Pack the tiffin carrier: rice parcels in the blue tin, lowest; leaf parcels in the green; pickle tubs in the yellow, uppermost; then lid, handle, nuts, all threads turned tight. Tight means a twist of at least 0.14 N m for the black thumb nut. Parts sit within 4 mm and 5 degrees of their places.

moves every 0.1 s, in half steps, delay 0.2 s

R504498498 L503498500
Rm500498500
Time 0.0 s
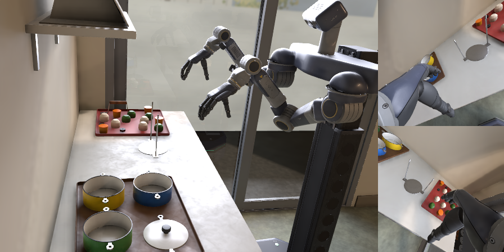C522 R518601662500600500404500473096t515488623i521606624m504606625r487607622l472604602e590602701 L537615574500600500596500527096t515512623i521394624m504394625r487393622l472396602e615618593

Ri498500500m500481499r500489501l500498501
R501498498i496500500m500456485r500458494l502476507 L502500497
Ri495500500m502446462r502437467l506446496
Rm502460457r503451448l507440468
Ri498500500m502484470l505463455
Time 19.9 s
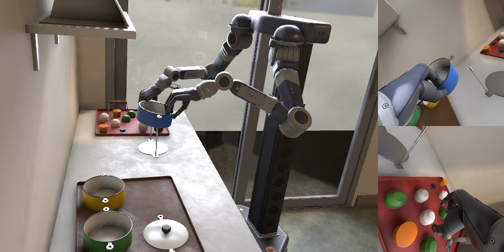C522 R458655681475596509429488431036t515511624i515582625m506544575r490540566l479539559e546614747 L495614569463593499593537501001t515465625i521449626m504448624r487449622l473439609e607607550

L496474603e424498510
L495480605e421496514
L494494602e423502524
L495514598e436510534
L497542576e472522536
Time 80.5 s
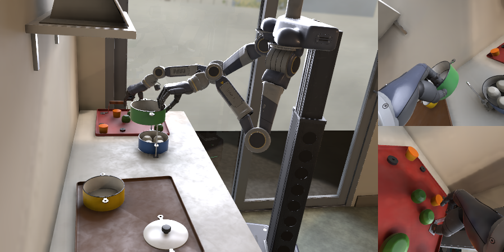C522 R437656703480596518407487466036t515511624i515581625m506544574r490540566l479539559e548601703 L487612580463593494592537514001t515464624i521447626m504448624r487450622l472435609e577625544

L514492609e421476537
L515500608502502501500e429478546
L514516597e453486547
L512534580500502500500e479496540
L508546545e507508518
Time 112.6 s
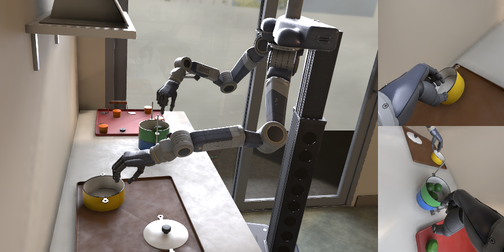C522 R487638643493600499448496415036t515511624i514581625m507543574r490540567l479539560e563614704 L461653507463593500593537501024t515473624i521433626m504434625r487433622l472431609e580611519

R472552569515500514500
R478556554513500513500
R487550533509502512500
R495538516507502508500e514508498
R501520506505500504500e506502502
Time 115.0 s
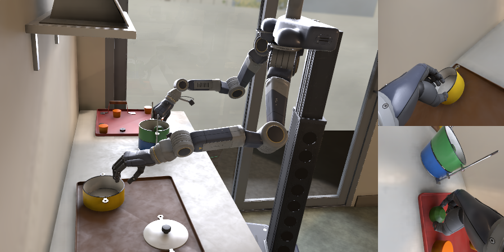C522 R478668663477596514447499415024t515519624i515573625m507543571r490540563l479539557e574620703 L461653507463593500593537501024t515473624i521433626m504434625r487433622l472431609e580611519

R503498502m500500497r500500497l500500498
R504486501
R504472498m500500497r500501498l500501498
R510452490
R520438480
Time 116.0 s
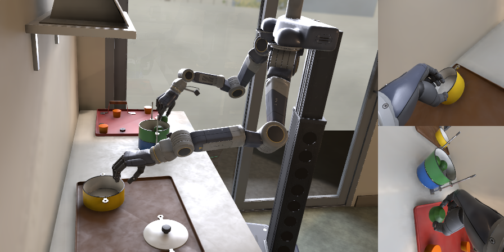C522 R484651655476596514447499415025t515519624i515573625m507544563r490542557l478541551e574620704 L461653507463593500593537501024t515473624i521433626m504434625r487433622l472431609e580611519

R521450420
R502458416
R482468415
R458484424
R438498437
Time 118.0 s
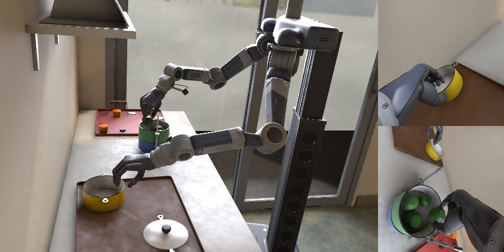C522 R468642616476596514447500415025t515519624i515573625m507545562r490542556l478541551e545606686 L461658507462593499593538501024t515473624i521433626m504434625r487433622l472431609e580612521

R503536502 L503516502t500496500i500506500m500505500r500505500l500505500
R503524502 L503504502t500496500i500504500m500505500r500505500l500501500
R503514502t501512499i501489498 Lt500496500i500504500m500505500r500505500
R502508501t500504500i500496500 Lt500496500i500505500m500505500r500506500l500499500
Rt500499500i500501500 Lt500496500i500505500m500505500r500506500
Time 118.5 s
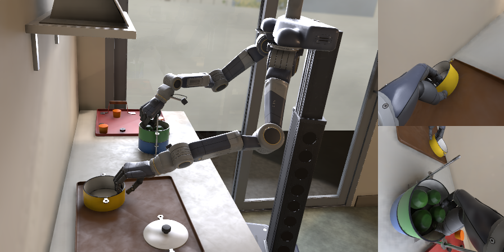C522 R468652616476596515447500415025t515519624i515573625m507545562r490542556l478541551e548608686 L461664507462593499593538501011t515467624i521441625m504441625r487441622l472435609e579614523

Rt500498500i500502500 Lt500496500i500505500m500505500r500506500
Rt500497500i500503500 Lt500496500i500500499m500505500
Rt500496500i500504500 Lt500497499i500503499m500500499r500502499l500501500
Rt500495500i500507500m500499505r500500503l500499501 Lt501493497i499505498m500500499r501503499
Rt500497500i500505500m500499506r500499504l501498505 Lt501491496i499506498m500500499
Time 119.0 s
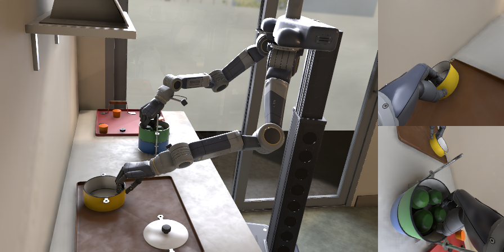C522 R468653616476596515447500415030t515515625i515576626m507545562r490542556l478541551e548609685 L461664507462593499593538501002t515464625i521445626m504448625r487447623l472435609e579613523

Rm500500506r500500505l500499504 Lt500493498
Rm500500506r500500504l500499503 Lt500493498l500501500
Rm500500505r500500503l500500502
Rm499499504 Li500504499
Rr500500502l501500502 Lt500492498l500501500
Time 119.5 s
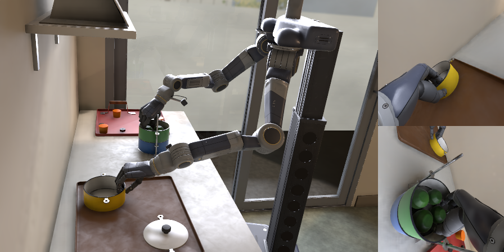C522 R468653616476596515447500415036t515512624i515581626m507544571r490542562l478539556e548609685 L461664507463593499593537501001t515463624i521446625m504448624r488447622l472436609e579614523

Rm500500501
Rl500500502 L503496500
Rr500499501
hold
Rr500499501
Rr500499501
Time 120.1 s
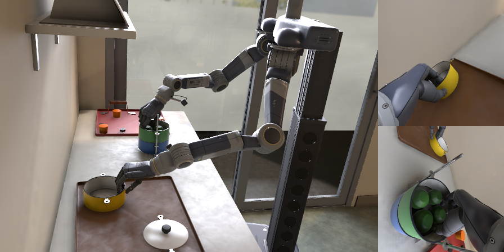C522 R468653616476596515447500415036t515512624i515581626m506544574r490541565l478539559e548609685 L461664507463593499593537501001t515463624i521446626m504448624r488448622l472436609e579613523

R503490502 L503492502
R503472502 L503486502i500505498l500501500
R503450502 L504474508e504492488
R508430503498500499500 L507458518t500491497i500506498
R529430515 L511444534t500490497m500501500l500501500
R563452536 L517434556500502500500t500489496i499507497r500503499
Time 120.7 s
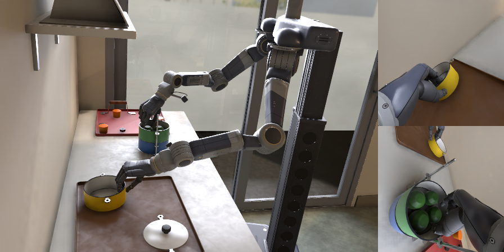C522 R468647616476596514447500415036t515512625i515581626m506544574r490540566l478539559e547607686 L461661508463593500593537501001t516463624i521445626m504448624r488448622l472437610e580613521

R577476560 L522430573l500501500
R567486583e558532555 L524428580500502500500i499507498l501502500
R545494598500508500500 L525432582
R525502605500520500500 L525436585
R508508607497526500500 L525442588500502500500l500502499
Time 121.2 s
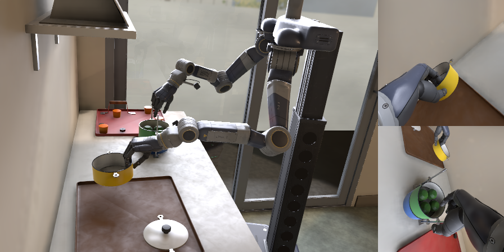C522 R482636628476596514447499415036t515512625i515582626m506544574r490540566l478539559e556613697 L465644523463593500593537500001t516463624i521445625m504449625r487449622l472438610e586616525

R495512608497530500500 L527444589e497514523
R487514609499532502500 L527444589500502503500e492510519
R481514607499532502500 L527446592500504503500
R476516606498530503500 L529448593
R472518605498530503500 L528450595
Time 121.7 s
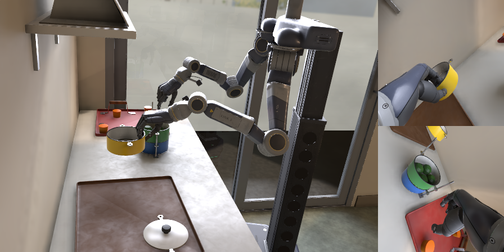C522 R483638657478596517428496430036t515512625i515582626m506544574r490540566l478539559e573620703 L472628546462593500593538499001t516463624i521446626m504449624r487449622l473440609e587621532

R469518602498532503500e509496515 L528452595500502500500
R466520600498532503500 L529456593
R462522597498530503500 L529458593500502500500e445488503
R461522596498530503500 L529460596e435482503
R459522595498530503500 L530464599500502500500e429482513
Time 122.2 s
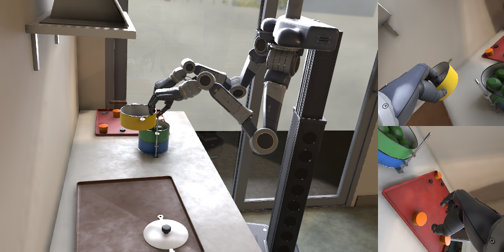C522 R475643686482596520411493455036t515512625i515582626m506544574r490540566l478539559e577620706 L480616572462593501593538498001t516463624i521446626m504449624r487449622l473440609e578623537

R458524594498532503500 L530470599e426482526
R459526589498530503500 L531480600500502500500t499489496r500502499l500499500e427482535
R460526581499528504500 L531490600e436484544
R468524564500522503500 L527514589500502500500e463496542
R480522542500516503500 L521548567499504502500e502514530
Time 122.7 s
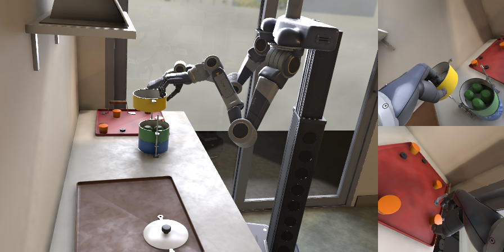C522 R463650712486597522402490482036t515512625i515582626m506544574r490540566l478539559e572616709 L488607600463593502593537497001t516463624i521446626m504449624r487449622l473439609e559618542

R488514521500510503500 L516564538e533524513
R496504505 L509558512e542524502
L503544500e537518498
L502530497e525512497
L503514500
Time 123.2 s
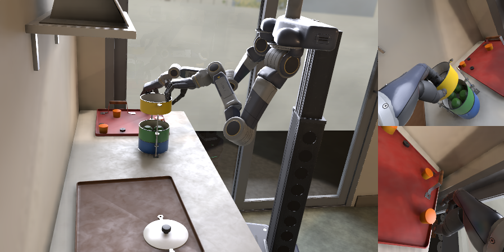C522 R457655723488597523401488496036t515512625i515582626m506544574r490540566l478539559e567613710 L492619615463593502593537495001t515463624i521446626m504449624r487449622l473438609e560621549

L503504500
hold
hold
R504498498
hold
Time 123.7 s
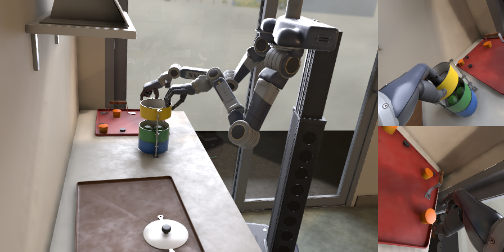C522 R457656723488597523401488496036t515512625i515582626m506544574r490540566l478539559e567614710 L492624615463593502593537495001t515463624i521446626m504449624r487449622l473438609e564623549

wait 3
Lt498489497r501503499
R501498496 L501500496
hold
L502498497
hold
hold
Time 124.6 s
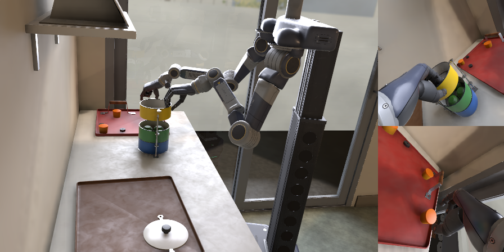C522 R457656723488597523401488496036t515512625i515582626m506544574r490540566l478539559e567614710 L492624615463593502593537495001t515463624i521446626m504449624r488449622l473438609e564623548

L501504498500502503500
L501510498
L503510500500502503500
L501504498500502503500
L502500497500502503500
hold
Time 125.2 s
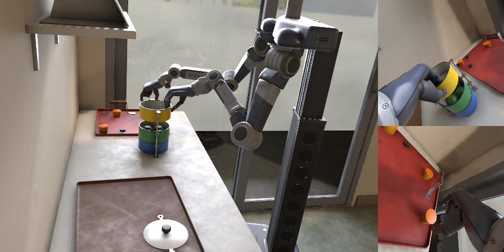C522 R457656723488597523401488496036t515512625i515582626m506544574r490540566l478539559e567614710 L492626615462592503592538493001t515463624i521446626m504449624r488449622l473438609e567624548

L503498500
hold
hold
hold
L501500498
L501502498
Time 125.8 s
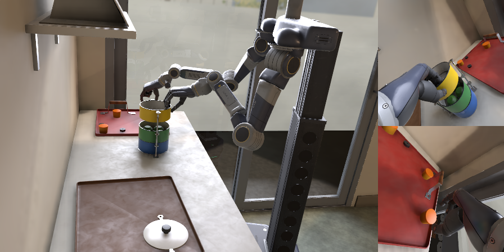C522 R457656723488597523401488496036t515512625i515582626m506544574r490540566l478539559e567614710 L492626615461592503592539493001t515463624i521446626m504449624r488449622l473438609e568624548

L501504498
L501504498
L502502497
hold
L506498499
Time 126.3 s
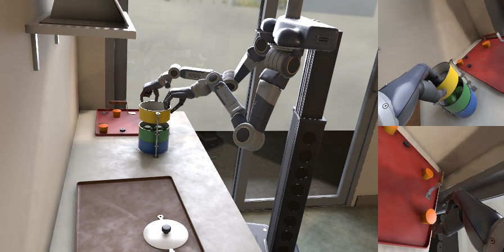C522 R457656723488597523401488496036t515512625i515582626m506544574r490540566l478539559e567614710 L491627615461592503592539493001t515463624i521446626m504449624r488449622l473438609e569624548

hold
Lt500490496l499500500
L502500501
hold
L500500500
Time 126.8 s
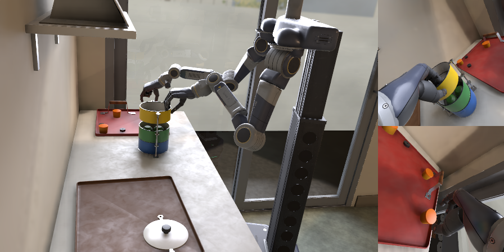C522 R457656723488597523401488496036t515512625i515582626m506544574r490540566l478539559e567614710 L492627615461592503592539493001t515463624i521446626m504449624r488449622l472438609e569625548

L501502498
L502504497
hold
hold
hold
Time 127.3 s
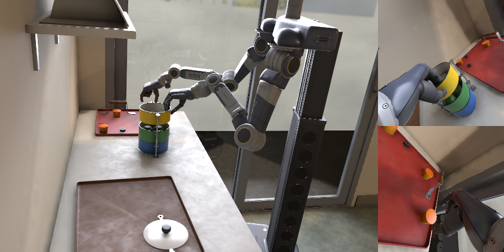C522 R457656723488597523401488496036t515512625i515582626m506544574r490540566l478539559e567614710 L491629615461592503592539493001t515464624i521446626m504449624r488449622l472438609e570625548

hold
hold
R503514500500502500500 L504510498
R503532500502502501500 L504520498
R501542498 L502524497500502503500
R501540498t500504500i500496500 L502522497
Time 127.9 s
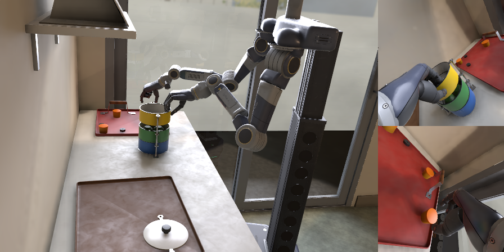C522 R457658723488596523401488496036t515512625i515582626m506544574r490540566l478539559e567614710 L492630615461592503592539493001t515464624i521446626m504449624r488449622l472438609e571625548

R501530498t500512500i500488500 L502516497e510500497
R503518500 L503512500t499492498i500504499r500502499l501501500e502498497
Rt500503499i500496499 Lt500497500i500501500r500501500l501500500
R502500497t501506498i501493498m500500498r500500498l501500499 L503502500t500501500i500499500m500499500r500499500l500499500
Rt501512498i502487497m500500497r500500497l501500497 Lt500502500i500498500m500497500r500498500l499497500
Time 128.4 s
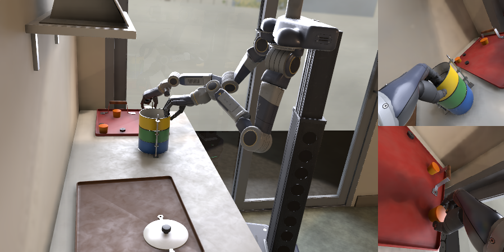C522 R457667723487596524401488496024t515519625i515574626m506544574r490540566l478539559e567615708 L491636615460592504591540492001t515464624i521446626m504449624r487449622l472438609e576626548

Rt501513498m500500497r500500497 Lt500503499i500497499m500496500r500496500l499496500
Rt501514498i501487498m500500497r500500497l501500498 Lt500504499i500496499m500495500r500495500l500495500
Rt501512498i501489498m500500497r500500497l501500498 Lt500509500i500489500m500488501r500484500l500492500
Rt501508499i501493499m500500497r500500497l500500498 Lt500505501i500491500r500487500l501496500
Rt501506499i501495499m500500497r500500497l500500498 Lr500492499l501500500
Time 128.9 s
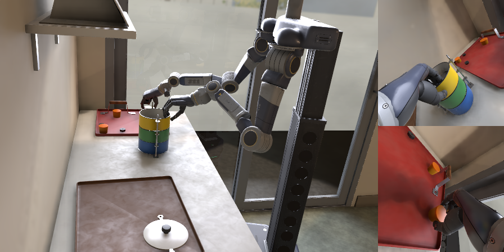C522 R457667723487596524401488496023t515520624i515572625m507544570r490540562l479540556e567615708 L492636615460592504591540492011t515468624i521441625m504444624r487444622l472433609e576626548

Rm500500497r500501498l500501498 Lm500497500
Ri500494499 Ll500501500
R503496500m500501498l500501499 L502496497
R502484497499502502500r499501499 L504482498
R500468490499504502500 L501462496
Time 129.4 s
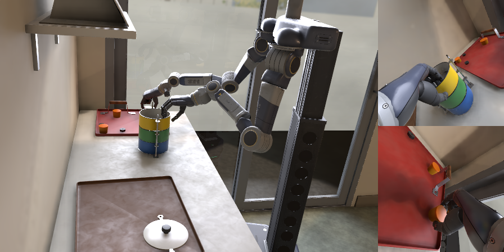C522 R457667723487596524401488496024t515520624i515573625m507544566r490541559l479541553e567615708 L492636615460592504591540492024t515473625i521434625m504434625r487433622l473431609e576626548

R495450474500506500500 L495442486
R493440454500510500500 L491430473500502497500
R490434434500514500500 L483442441499502494500e465476467
R490434421501514498500 L475462412499502492500e492478451
R493434414501514498500t500508499i501492499r500501499 L471482397499504492500e518482448
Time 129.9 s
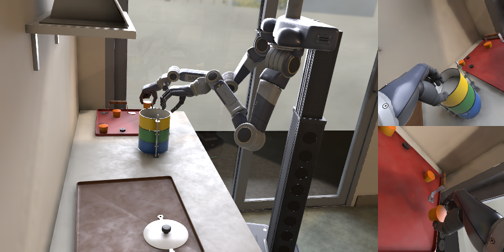C522 R456655716488596524401487503024t515520624i515573625m507545565r490541558l478541553e566615706 L490622611462592504592539491024t515473625i521434625m504434625r487433622l472431609e569624546

R497436412500514500500t500509499i501491499m500500499l500500499 L474496394499504492500e531486450
R503440411500514500500t500511498i501489498r500501498l500501499 L479504393499502492500e534488453
R506444411500516500500t501512498i502488498m500500499 L484508394498502493500e537486455
R507446409500516500500t501514497i502487497m500500499r500501499 L487514393498502493500e537484458
R510448409500514500500i502486497l500500499 L489518393501504493500e533482460
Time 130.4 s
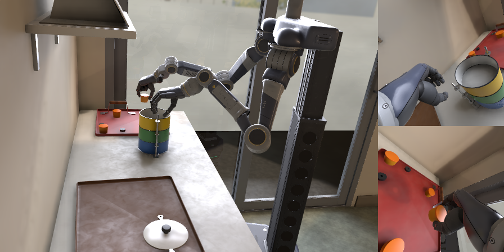C522 R455639692492596525402488516024t515520624i514572625m507545564r490542557l478542552e558613700 L483620582469595503594531488024t515473625i521434625m504434625r487433622l472431609e573619533

R515450408500514500500 L492520395501504493500e532482462
R518452408500514500500 L495520395498502493500e529478466
R523454409498514499500 L498522395498502493500e526478470
R527456410500514497500 L501524397499502492500e523478470
R530460409501514498500 L506526398499502492500e519478472
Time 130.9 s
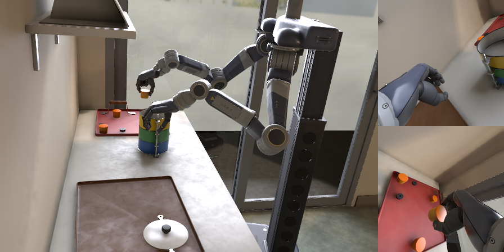C522 R458625666495596526406487530023t515520624i515572625m507545563r490543556l478542551e547607689 L480626553476597503596524485024t515473625i521434625m504434625r487433622l472431609e584614522

R533462409500516500500 L508526398498504493500e517478475
R540468409500516500500t500512498i501489498 L510526399498504493500e514480478
R544474410500514500500t501514498i502487498 L513528399498502493500e508480481
R549482411498514499500t500512498i501489498 L516530401498502493500e505480481
R552492414498514499500t501513497i502487497 L519530401498502493500
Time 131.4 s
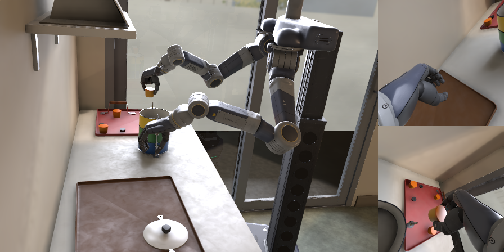C522 R467615641499596527411487544023t515520624i515572625m507545563r490543556l478542551e539600673 L481634524483599503597517482024t515473625i521434625m504434625r487433622l472431609e589608515

R549512427500514500500t501514497i502486497 L520530402498504493500
R544530443500512500500 L524532404499504492500
R529538466500508500500 L528534405499502492500
R514534488498506499500t501510498i501491498 L530534406498502493500e485476483
R506520499t500508499i500493499 L533534409496504492500
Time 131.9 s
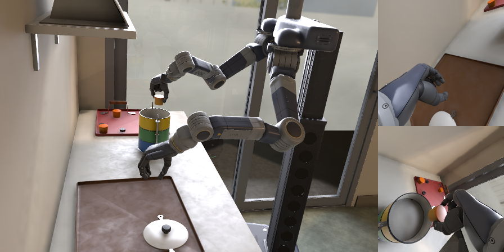C522 R479618620502596526417487554023t515520624i516572625m507545563r490543556l478542551e540597656 L487643496491600502597509479024t515473625i521434625m504434625r487433622l472431609e590604511

Rt500506499i500495499l501500501 L534534410496504492500
Rm500500501r500500501 L537536417498502493500
Rr500499501 L534534427499502494500
Rm500500502r500499501l501499501 L528528448498502496500
L520522468
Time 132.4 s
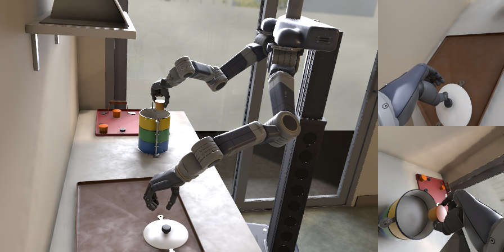C522 R480622619503597526418488556024t515520624i515573625m507545563r490543557l478542551e542598654 L496654471498600501597502476024t515473625i521434625m504434625r487433622l472431609e584598507

L512510484498500499500
L507500498498500499500
hold
hold
hold
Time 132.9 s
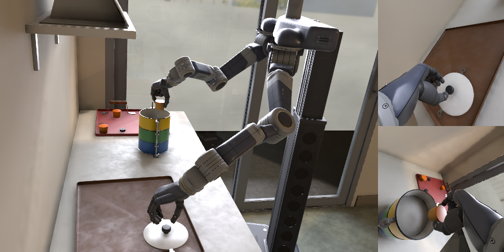C522 R480622619503597526418488556024t515520624i515573625m507545565r490542558l479541552e542599654 L499658464500600500597500475024t515473625i521434625m504434625r487433622l472431609e579595506

hold
hold
R504500505 L501498506
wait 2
L503496502
hold
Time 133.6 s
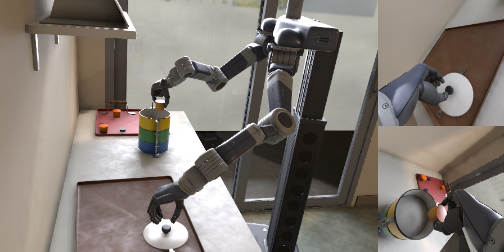C522 R480622620503597526418488556024t515520624i515573625m507545565r490542558l479541552e542599655 L499658465500600500597500475024t515473625i521434625m504434625r487433622l472431609e579595506

hold
Lt500504501i501494502m500498501r500501500
Lt499516502i501482503m500488502r501512493l501505499
Lt500529500i502469500m501474502r502523476l505520489
Lt500533497i502470497m502467499r502525457l507529471
Lt501524497i502480497m502473498r502511459l505522461
Li501491498r501503475l502508465
Ll500501483
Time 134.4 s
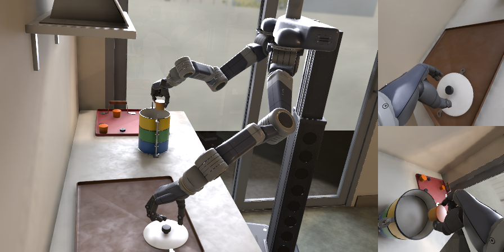C522 R480622620503597526418488556024t515520624i515573625m507545565r490542558l479541552e542599655 L499658465500600500597500475067t515494626i522408627m505414628r488453604l476446602e580595506

Lr500500498
R503500502 Lt500491501i500503501m500504500r500499496l500500497
R504510501503500500500 Lt500483501i500512501m500512500l500499497
R504524501 Li500514501r500500497
R504540501 Lt499487500i500511500m500511500
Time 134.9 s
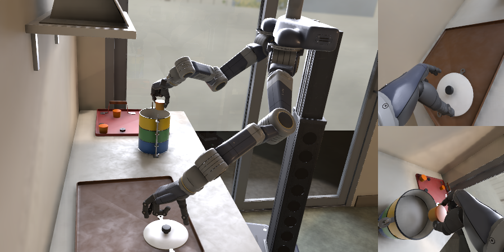C522 R480622620503597526418488556024t515520624i515573625m507545565r490542558l479541552e542599655 L499658465500600500597500475096t516510624i524395625m506395625r490460569l479462562e580595506

R503550502 Lt499485500i500510500m500512500
R502546501e506510505 Lt500491500i500511500m500512500
R503536502 Lt500493500i500510500m500512500
R503524502500498500500t501506499 Lt501500500i500501500m500503500
R503514502t501505500i500496500 Lt500494500i500499500m500501500r500500499l500500499
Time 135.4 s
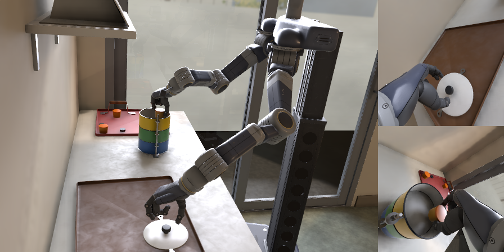C522 R481633619504596527418487556024t515520624i515573625m507545565r490542558l479541552e544602655 L499658465500600500597500475055t515485624i524416626m506415626r490460566l479461560e580595506

R502506501t500502500i500499500 Lt500499500i500504500m500504500r499500500l501500500
R502504504t500499500i500501500 Lt500498500i500505500l501500500
R503500502t499498500i500502500 Li500505500m500504500
Rt499497500i500503500 Lt500496499i500502499m500502499
Rt500496500i500504500 Lt500490499i500504499m500504499r500500497l500500498
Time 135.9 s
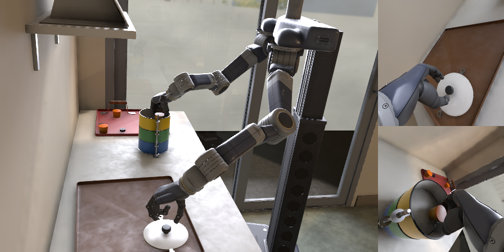C522 R481637619504596527417487555025t515519624i515574626m507545565r490542558l479541552e545603656 L499658464500600500597500475044t515482624i524422626m506423626r490460566l479461560e580595506

Rt500495500i500506500m500499504r500498503l500500503 Lt500501500i500501500m500501500r501500500l500501500
Rt500496500m500500506r500497504l500499503 Ll500500501
Rm500500506r500499506 Ll500500501
Rm500500505l501498503 Lm500499500
Rr500501503
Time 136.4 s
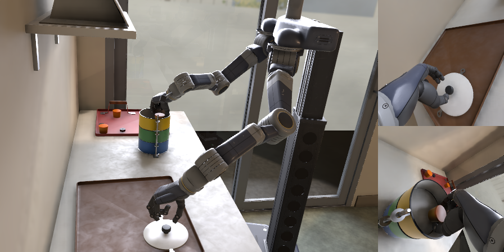C522 R481637619504596527417488555034t515513624i515581626m507544569r490540560l479540554e545603656 L499658464500600500597500475039t515479624i524425625m506426625r490460566l479461559e580595506

Rr500500502l501499502
Rl500500502e489486504
Rr500500501e479478511
R500498503e476474514
Rl500501501e475472513
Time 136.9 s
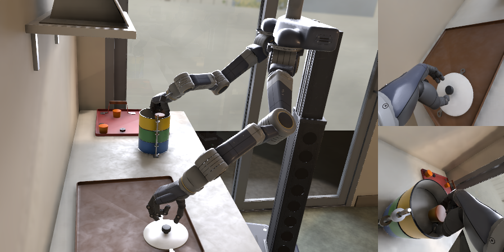C522 R481637619504596527417488555035t515512624i515581626m507544574r490540565l479538558e544603656 L499658464500600500597500475041t515482624i524425626m506425625r491460566l479461560e580595506

Re476470512
Rm500500501e480472510
hold
hold
hold
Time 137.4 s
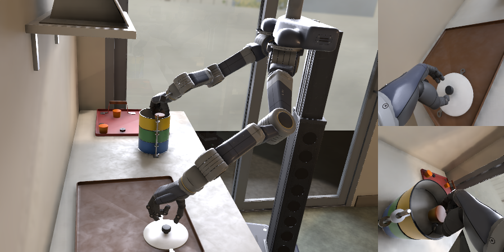C522 R481637619503596527417487555035t515512624i515581626m507544574r490540566l479539559e538596660 L499658465500600500597500475041t515482624i524425626m506425625r491460566l479461560e580595506

R503480502499500502500
R501460506496500502500
R493436512491500505500e484480521
R486422522487500507500e481476531
R470422545485500509500e483480545
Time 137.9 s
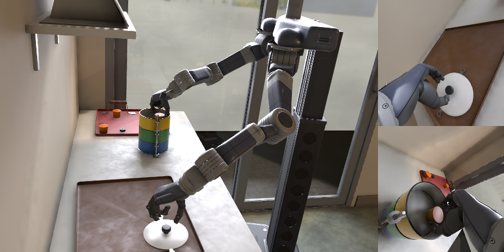C522 R480633619503597526418487555035t515512624i515581626m507544574r490540566l479539560e537594662 L499658464500600500597500475041t515482624i524425626m506425625r491460566l479461560e579595506

R456436567484500511500e489486560
R452464584483500509500
R457492598483500509500
R468518604483500509500
R480534604483500512500
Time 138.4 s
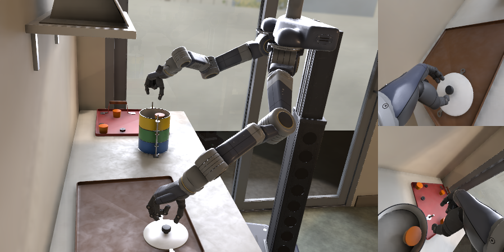C522 R470616633494599512419489557035t515512624i515581626m507544574r490540566l479539560e534591677 L499658464500600500597500475041t515482624i524425626m506425625r491460566l479461560e579595506

R496548600483500512500e559552584
R505556598484500511500
R513562594483500509500
R523566588481498511500
R532570583483500512500e607560535
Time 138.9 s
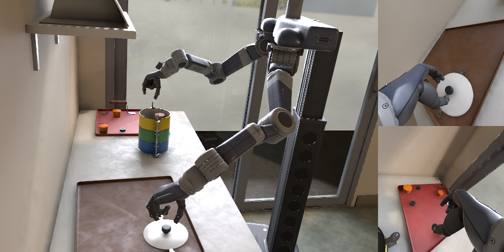C522 R465626660485599496420490559035t515512624i515581626m507544574r490540566l479539560e548604700 L499658465500600500597500475041t515482624i524425626m506425625r491460566l479461560e579595506

R537574577484500511500e609554519
R538574565484500511500e604550500
R535570553485500509500
R524556534488500506500
R515542519492500504500
